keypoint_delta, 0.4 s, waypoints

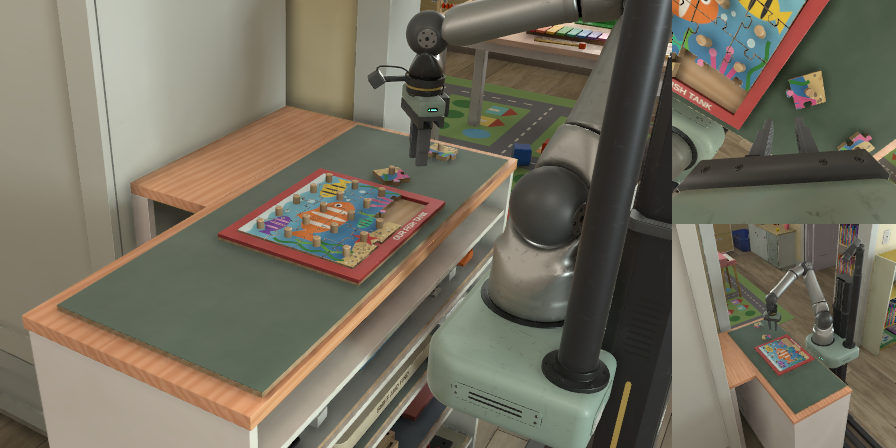R 166 570 1366, 0 100 0, -20 0 98, 30. Base. Camera 643, 1 46 89, 100 -3 0

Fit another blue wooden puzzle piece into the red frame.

R559509649511499504489499497 B500500500
